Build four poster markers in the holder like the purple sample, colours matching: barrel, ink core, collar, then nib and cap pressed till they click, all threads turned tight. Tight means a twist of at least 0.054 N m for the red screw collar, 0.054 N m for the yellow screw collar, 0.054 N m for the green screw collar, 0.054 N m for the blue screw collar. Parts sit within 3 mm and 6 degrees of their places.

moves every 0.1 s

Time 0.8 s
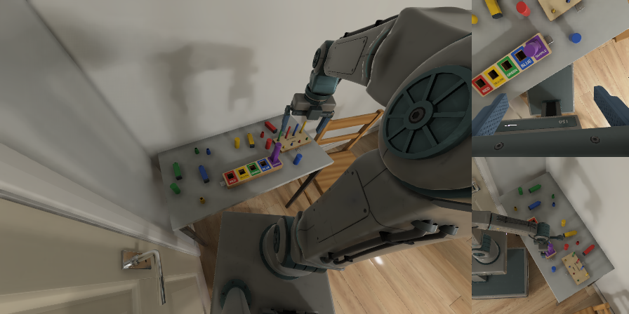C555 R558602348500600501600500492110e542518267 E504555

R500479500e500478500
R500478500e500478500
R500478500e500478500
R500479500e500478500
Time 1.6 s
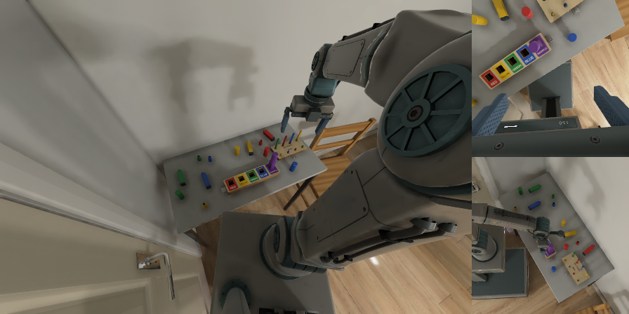C555 R558604348500600501600500492110e542517267 E504555

hold
hold
hold
hold
B499500503
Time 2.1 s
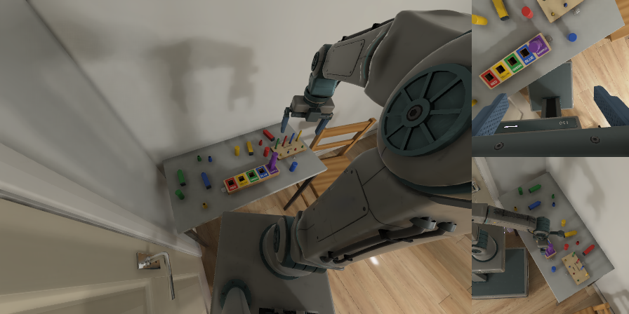C555 R557604348500600501600500492110e542517267 E504555

B494500514
B486500531
B477499549
R499499498 B471498562
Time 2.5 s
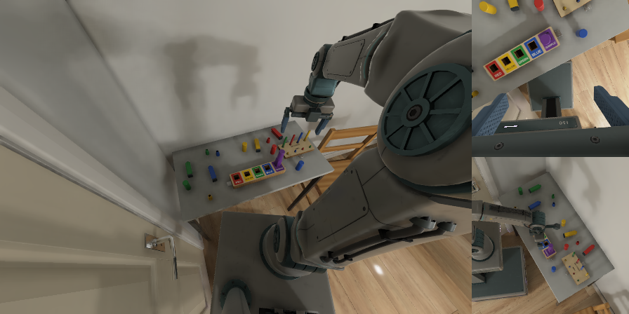C556 R558604348500600501600500492110e543517269 E504555

R499499499 B467498570
B466498572
B466498571
B469498568
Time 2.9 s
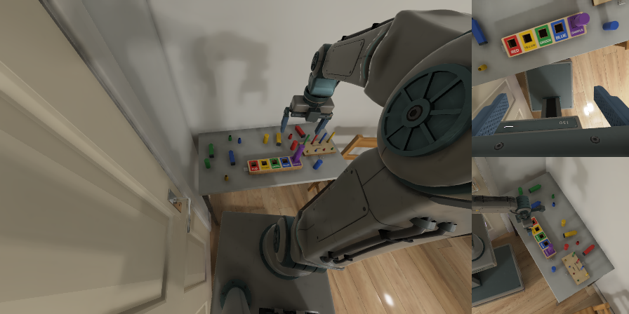C555 R557604348500600501600500492110e543517269 E504555

B473498558
B480499544
B487499526
B495499510
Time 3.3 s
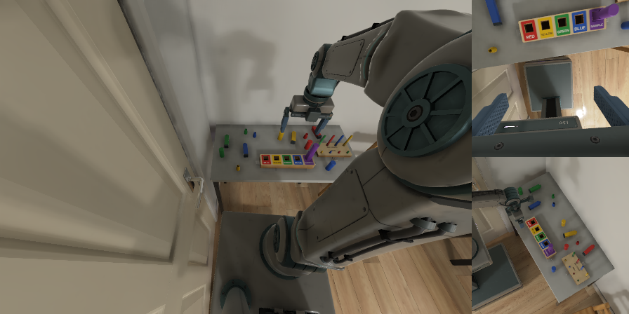C555 R557604348500600501600500492110e542517268 E504555

R502500501
hold
hold
hold
